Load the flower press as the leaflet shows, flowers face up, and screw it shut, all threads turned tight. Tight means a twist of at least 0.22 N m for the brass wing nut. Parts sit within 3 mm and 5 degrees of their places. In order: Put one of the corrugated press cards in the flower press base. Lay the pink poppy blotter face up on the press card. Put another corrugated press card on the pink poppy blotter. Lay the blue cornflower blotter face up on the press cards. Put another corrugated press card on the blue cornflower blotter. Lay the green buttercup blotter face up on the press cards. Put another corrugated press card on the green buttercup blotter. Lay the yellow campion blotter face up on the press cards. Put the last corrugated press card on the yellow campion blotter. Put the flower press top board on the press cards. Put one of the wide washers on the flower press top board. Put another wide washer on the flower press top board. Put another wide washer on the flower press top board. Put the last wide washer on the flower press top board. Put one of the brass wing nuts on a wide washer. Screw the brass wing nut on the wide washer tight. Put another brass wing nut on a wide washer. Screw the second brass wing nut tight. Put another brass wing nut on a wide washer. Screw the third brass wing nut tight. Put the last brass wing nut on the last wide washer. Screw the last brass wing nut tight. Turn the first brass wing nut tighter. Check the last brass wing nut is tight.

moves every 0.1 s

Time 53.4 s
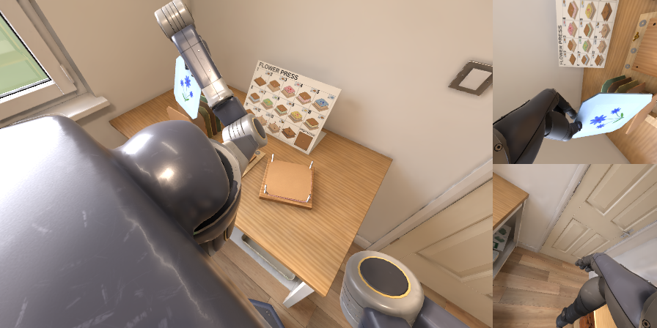C550 R612612229500600500585500552096t515488623i521606624m504606625r487607622l472604602e542587263 L452580425441565547425476439000t515460624i516448626m506455563r490458556l478458551e497590349 E558550

L556512468495512513500
L555515468495511512500
L555517467495510511500
L555519467496510511500e520527466
L555520468496510511500e517525464
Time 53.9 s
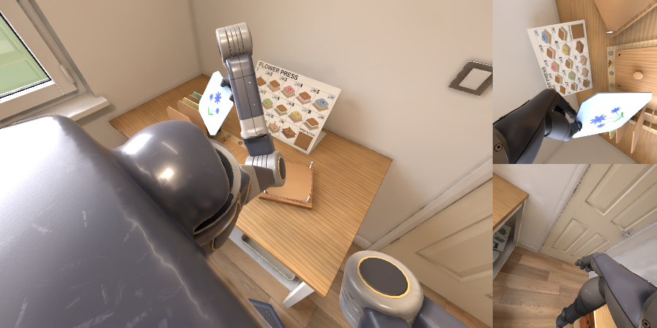C550 R611612229500600500585500552096t515488623i521606624m504606625r487607622l472604602e542587263 L482588408437555555422454458000t515460624i516448626m506455563r490458556l478458551e509606332 E558550

L554521469496509511500
L552521469496509511500
L552523469496509510500
L552523469496509510500
L551524470496509511500
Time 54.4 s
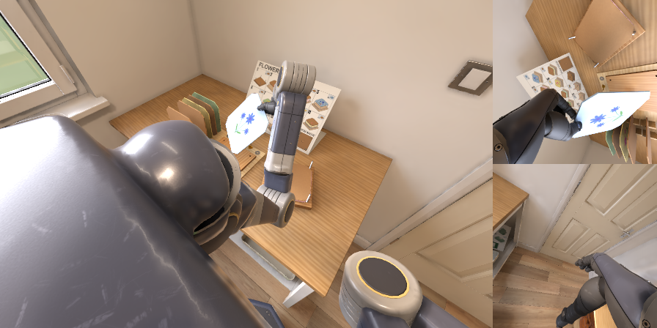C550 R611612229500600500585500552096t515488623i521606624m504606625r487607622l472604602e542587263 L512600392437546563428435475000t515460624i516448626m506455563r490458556l478458551e512617314 E558550

L550526470496509511500
L550528470496510511500
L549529470496511511500
L548530471496511512500
L546532473495511512500
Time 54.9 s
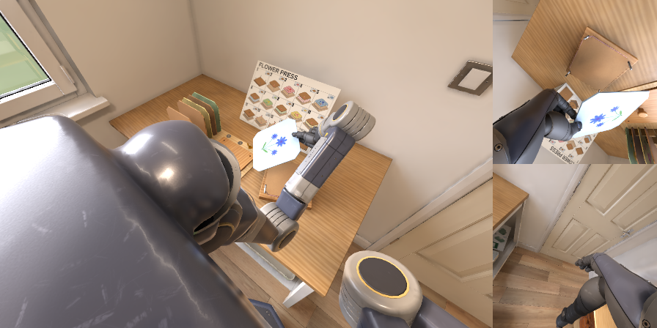C550 R611612229500600500585500552096t515488623i521606624m504606625r487607622l472604602e542587263 L540616376441537572442419493000t515460624i516448626m506455563r490458556l478458551e513622303 E558550

L542534475495512513500
L536533477495512513500
L526528483496510511500e507499492
L517520489497507508500
L508510494498504504500
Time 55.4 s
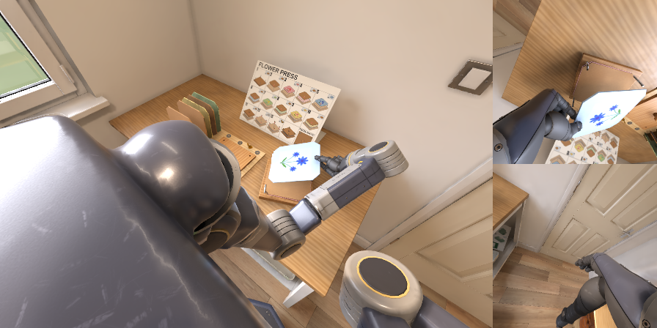C550 R611612229500600500585500552096t515488623i521606624m504606625r487607622l472604602e542587263 L558632366447530580462408509000t515460624i516448626m506455563r490458556l478458551e516621299 E558550

hold
hold
hold
hold
L500512500501500501500
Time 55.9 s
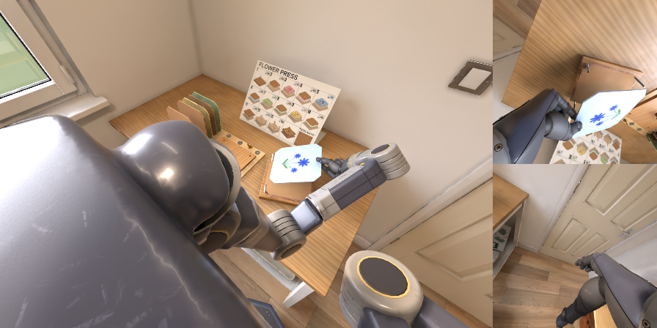C550 R611612229500600500585500552096t515488623i521606624m504606625r487607622l472604602e542587263 L558632366448530580463408510000t515460624i516448626m506455563r490458556l478458551e516621299 E558550

L501526500
L500533500501500502500
L499532500
L496526500501501502500
L493519501501501503500
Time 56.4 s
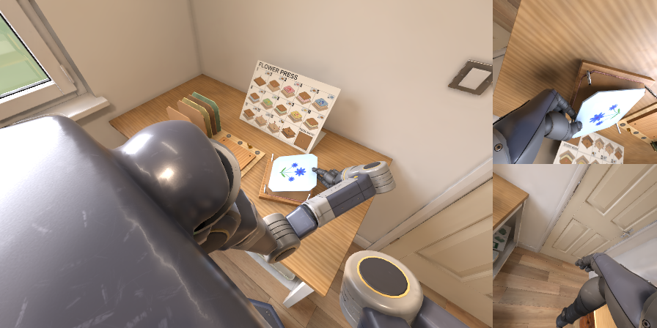C550 R611612229500600500585500552096t515488623i521606624m504606625r487607622l472604602e542587263 L558648366447527581466406509000t515460624i516448626m506455563r490458556l478458551e512623297 E558550

L492514501501500504500
L492510501501500505500
L495510500502500506500
L500510499502500506500
L502511499501500506500
